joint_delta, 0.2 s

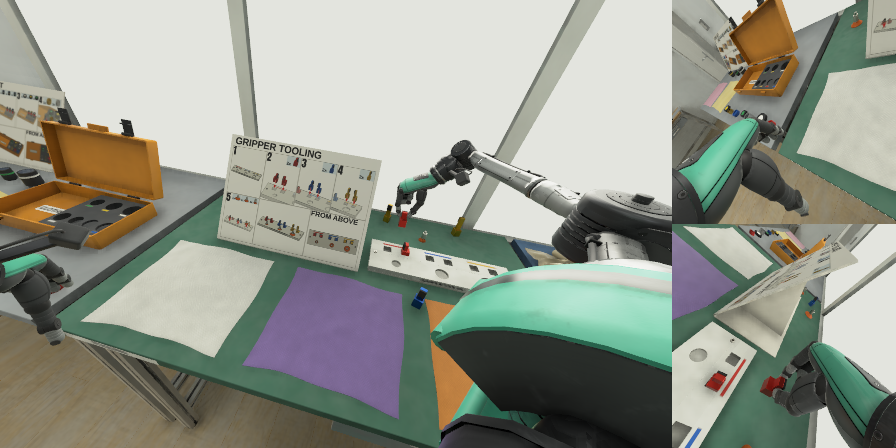R joints 74 92 -67 65 126 -73 -70, 427 -620 924, -1 -1 -100, 81 59 -1, 3, tips 15 34 124, 16 59 126, 7 45 63, -10 42 56, -22 42 51. L joints 44 11 -22 107 9 -101 24, 568 119 913, 0 0 -100, -100 0 0, 96, tips 15 12 123, 21 -106 124, 4 -106 125, -13 -107 122, -28 -104 102. Torso joints 211. Base. Head -40 29. Camera 142 -59 1276, 58 -57 -58, -64 -76 11

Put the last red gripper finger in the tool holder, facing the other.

R505563466601502587593497t502517494i503483494m500500500r500502500l501500500 L500500500501500499500500 B500500500
